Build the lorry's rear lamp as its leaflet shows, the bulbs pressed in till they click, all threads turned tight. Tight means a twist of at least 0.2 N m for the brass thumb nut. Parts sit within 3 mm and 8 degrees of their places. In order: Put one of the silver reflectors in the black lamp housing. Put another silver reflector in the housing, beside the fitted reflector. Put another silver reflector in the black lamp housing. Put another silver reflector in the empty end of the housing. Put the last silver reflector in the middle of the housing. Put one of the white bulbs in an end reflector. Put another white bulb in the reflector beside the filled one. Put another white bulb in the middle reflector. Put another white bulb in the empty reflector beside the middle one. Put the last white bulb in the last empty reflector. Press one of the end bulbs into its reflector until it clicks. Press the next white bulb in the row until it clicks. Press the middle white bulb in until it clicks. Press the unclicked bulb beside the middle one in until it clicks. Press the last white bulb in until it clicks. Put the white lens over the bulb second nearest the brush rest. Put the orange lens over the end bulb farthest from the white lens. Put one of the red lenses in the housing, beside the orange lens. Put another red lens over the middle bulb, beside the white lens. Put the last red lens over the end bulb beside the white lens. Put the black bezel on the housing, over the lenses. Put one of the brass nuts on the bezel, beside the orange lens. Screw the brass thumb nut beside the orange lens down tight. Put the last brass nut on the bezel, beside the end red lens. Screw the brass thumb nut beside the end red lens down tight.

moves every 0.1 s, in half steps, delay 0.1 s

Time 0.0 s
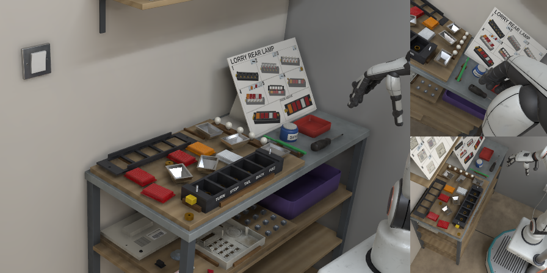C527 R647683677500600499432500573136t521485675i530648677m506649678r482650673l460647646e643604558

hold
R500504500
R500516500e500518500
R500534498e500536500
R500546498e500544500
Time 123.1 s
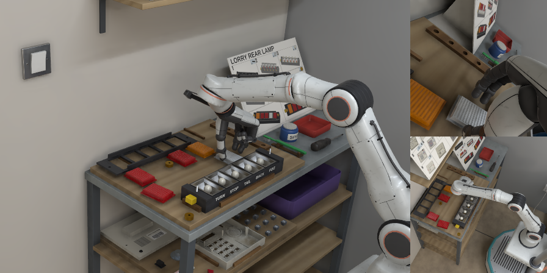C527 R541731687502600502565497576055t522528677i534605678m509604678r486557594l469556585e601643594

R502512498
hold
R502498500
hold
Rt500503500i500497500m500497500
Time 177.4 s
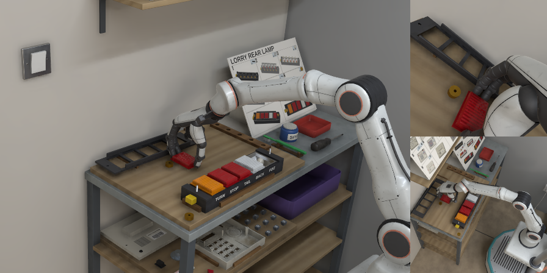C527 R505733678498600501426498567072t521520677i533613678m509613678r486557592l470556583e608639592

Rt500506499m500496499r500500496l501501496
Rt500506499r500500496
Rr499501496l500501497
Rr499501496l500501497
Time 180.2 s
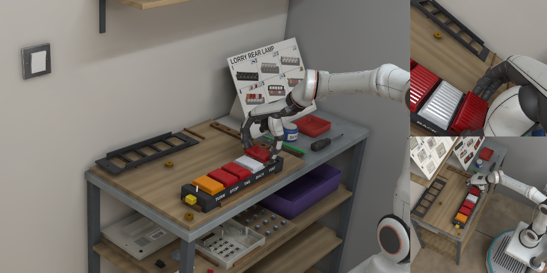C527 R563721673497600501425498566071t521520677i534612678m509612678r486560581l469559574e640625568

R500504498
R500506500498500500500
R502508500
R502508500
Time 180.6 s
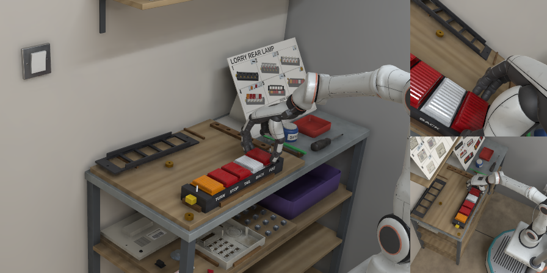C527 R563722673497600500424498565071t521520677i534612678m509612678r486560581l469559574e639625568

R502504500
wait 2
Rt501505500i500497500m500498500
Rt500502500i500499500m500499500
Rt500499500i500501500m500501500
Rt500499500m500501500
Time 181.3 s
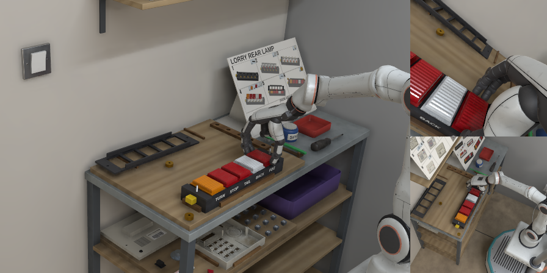C527 R563724673497600500424498566073t521519677i534613678m509613678r486560581l469559574e639625569

Rt500498500i500502500m500502500
Rt500497500i500503500m500503500
Rt500497500i500503500
hold
Rm500501500r500498505l500499502
Rr500499505l501497507
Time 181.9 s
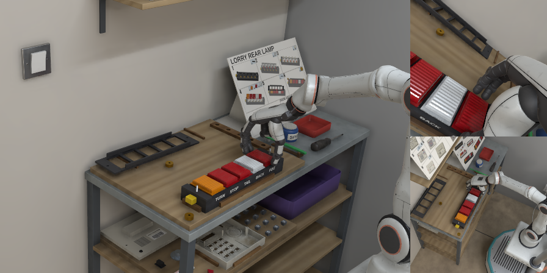C527 R563724673497600500424498565079t521516677i534616678m509616678r486560581l469559574e639625569

Rt500501500r500499504
Rr500500503l500500504
Rr500500503l500500503
R502496498t500497500i500503500m500503500r500500503
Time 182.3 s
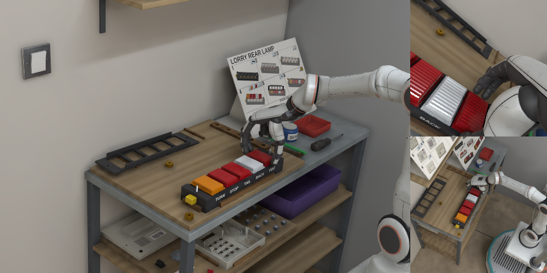C527 R563724673497600500424498565079t521516677i534616678m509616678r486559588l469556581e639625569

R500474498t500492500i500509500m500509500r499500503l501500502
R492454501t500488500i500512500m500512500r499500503l501499502
R460458502i500508500r500499502
R426476499500502500500t500496500r500499502
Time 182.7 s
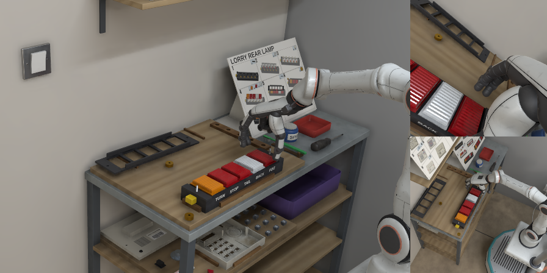C527 R561717673497600500425498566099t521506677i534627678m509627678r485559592l470555585e640625568

R403496500
R396504500502502500500r500499501
R394510501
R392508501502502502500
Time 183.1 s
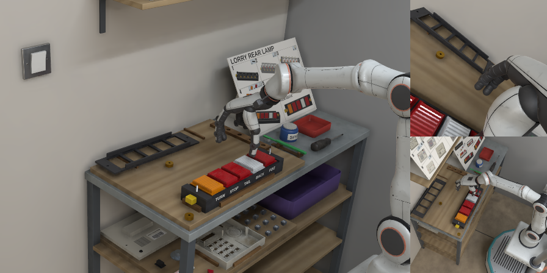C527 R537717673499600500426499567103t521504677i534628678m509629678r486557593l470555585e630627577

R396508500
R394508501502502502500
R396508500
R394508501502502502500
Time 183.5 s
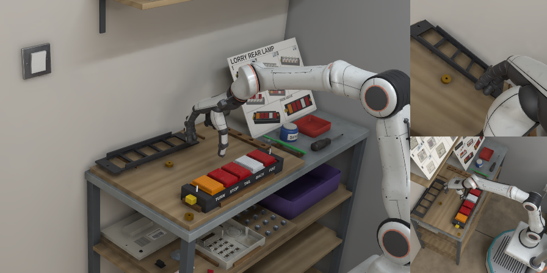C527 R517719674500600500427499568103t521504677i534628678m509629678r486557593l470555585e620631584

R396510500
R401514500
R426524501500502504500
R458534500
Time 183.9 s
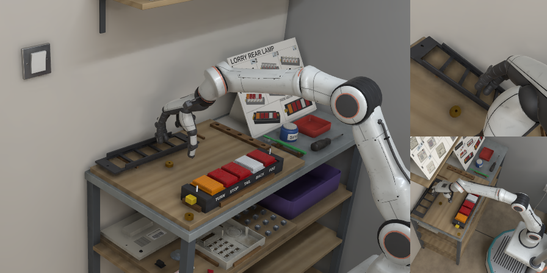C527 R493723674500600500428500569103t521504677i534628678m509629678r486557593l470555585e602642592

R484524500
hold
R504498502502500502500
hold
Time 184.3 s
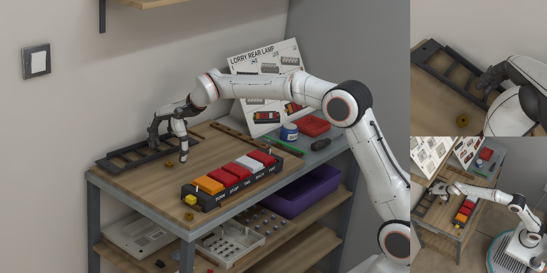C527 R491726674499600501428499569103t521504677i534628678m509629678r486557593l470555585e600643593

R502498500
R502500500
R502510500
R504522500
R512524495
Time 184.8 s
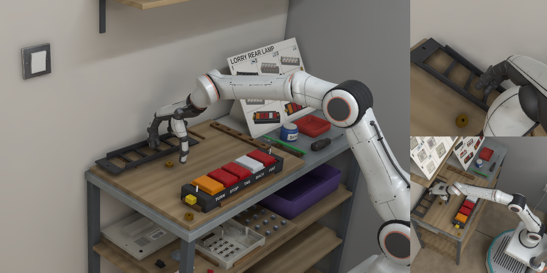C527 R491727674499600501428498569103t521504677i534628678m509629678r486557593l470555585e601643593

R517516490
R521504484
R522500482
R519496484
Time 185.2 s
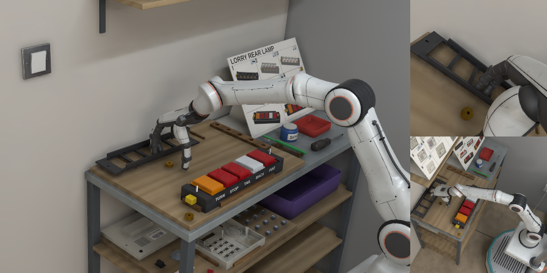C527 R494731672499600501428498569103t521504677i534629678m509629678r486557593l470555585e602641592

R511492491
R502476498498500498500
R495464509
R477470528
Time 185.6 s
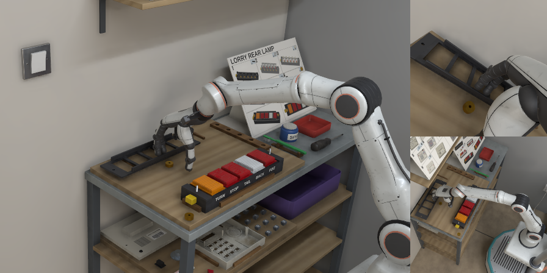C527 R495728671499600501428499569103t521504677i534628678m509629678r486557593l470555585e604640590

R459490548
R450500559
R453500557
R460498546
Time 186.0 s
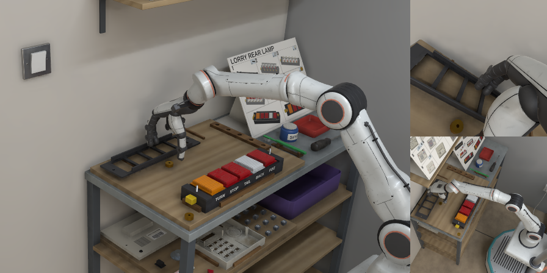C527 R486726681500600500428500569103t521504677i534628678m509629678r486557593l470555585e594651599

R469498533
R484498518
R497498506
hold
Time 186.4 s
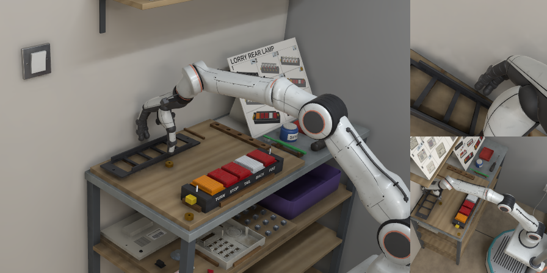C527 R481727687500600500428500569103t521504677i534628678m509629678r486557593l470555585e590657603

hold
hold
hold
R494510497500492502500
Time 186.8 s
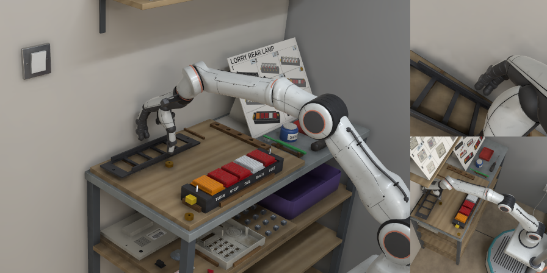C527 R481726687499600501428499569103t521504677i534628678m509629678r486557593l470555585e590657603

R485522493500486502500
R488528497500490500500
R496522498
R502514500
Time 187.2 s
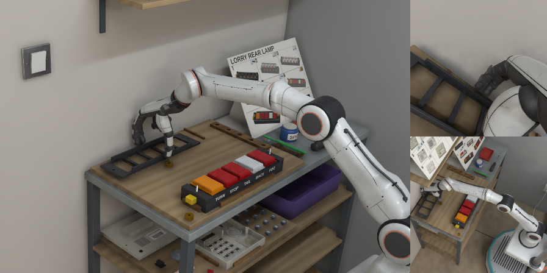C527 R478731687499600501423498564102t521504677i534628678m509627678r486557593l470555585e589659604

R502508500
Rm500502500
hold
Rt500502500i500498500m500498500
Rt500508500i500493500m500492500
Rt500511500i500490500m500495500
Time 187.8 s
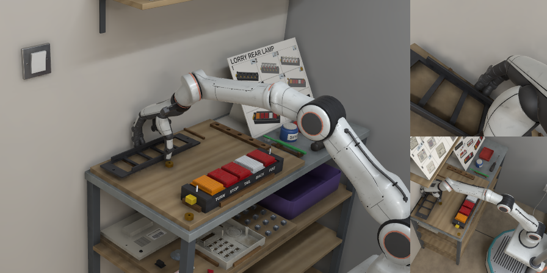C527 R478732686498600501423498564102t521505677i534628678m509627678r486557593l470555585e589659604

Rt500499500i500496500m500495500
Rt500502500i500501500m500499500
Rt500507500i499499500m500497499r500500498l500501498
Rt501514500i499496500m500495499r500500496l501500496
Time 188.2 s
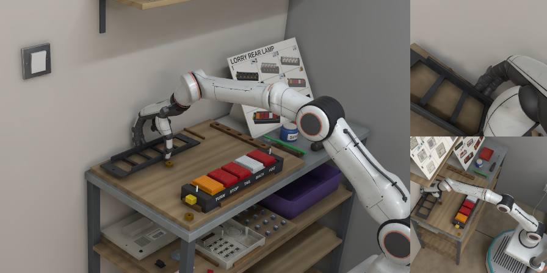C527 R478733687499600501423499564094t521507677i534623678m509622678r486557593l470555585e589659604

Rt501513500i499494500m500494499r500500496l501501496
Rt501513500i500493500m500493499r500500496l501501496
Rm500492499r500500496l501501496
Rt500513500r500501496
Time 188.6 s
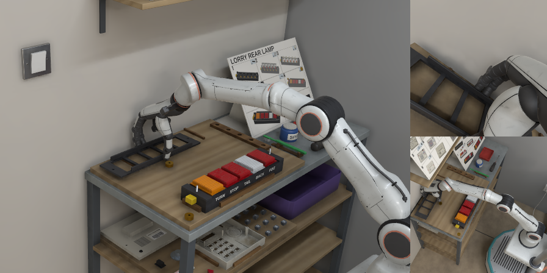C527 R478733687499600501423499564092t521510677i534622678m509622678r486557589l470556580e589659604

Rr500501496l500501497
Rr500501496l500501497
R502494500
R502482500r500501497l500501497
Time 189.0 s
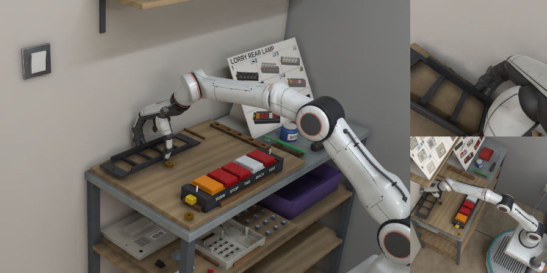C527 R478733687499600501423499564091t521510677i534622678m509622678r486558583l470557576e589659604

R506466497
R521456490r499502498l500501498
R542456480
R565466469
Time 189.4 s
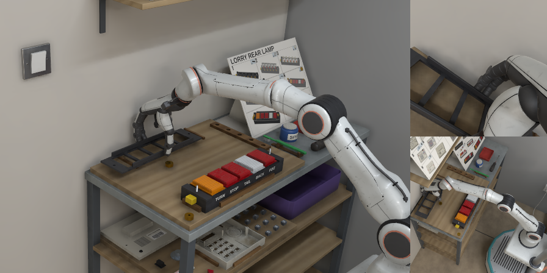C527 R480727686499600501423499564091t521509677i534622678m509622678r486559580l469559573e590657603

R582474460500502498500r500502499
R590480455
R590480455502502498500
R592480455
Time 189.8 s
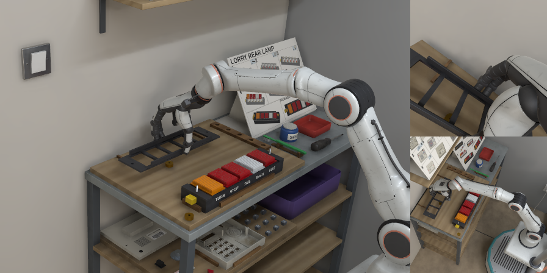C527 R496721678498600502424498565091t521509677i534622678m509622678r486561579l469559572e604641593

R592478453500502496500
R594480452
R590480455500502496500
R582482460
